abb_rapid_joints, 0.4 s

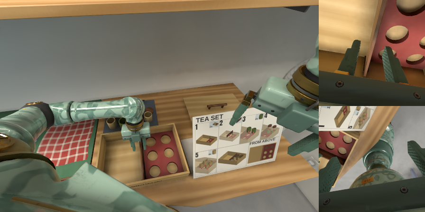R joints 132 34 -109 122 146 -92 120, 343 -115 389, 0 1 -100, -21 -98 -1, 110. L joints 38 54 -61 118 106 -106 122, 296 216 97, -25 -17 -95, 54 -84 1, 37. Torso joints 406. Base. Head 25 48. Camera 115 33 641, 61 28 -74, 42 -91 0
T_ROB_R: MoveAbsJ [132.0,33.9,-109.1,122.4,146.0,-91.8,119.6], vmax, fine, tool0;
T_ROB_R: g_MoveTo 110.0;
T_ROB_L: MoveAbsJ [38.3,54.1,-61.2,118.4,106.0,-105.6,122.2], vmax, fine, tool0;
T_ROB_L: g_MoveTo 37.1;
Set_torso [405.7];
Set_base [0.0,0.0,0.0];
Set_head [24.9,48.0];

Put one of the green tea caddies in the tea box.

T_ROB_L: MoveAbsJ [43.3,56.2,-60.9,119.4,108.9,-112.0,114.3], vmax, fine, tool0;
T_ROB_L: g_MoveTo 44.6;
Set_base [0.1,0.0,0.0];
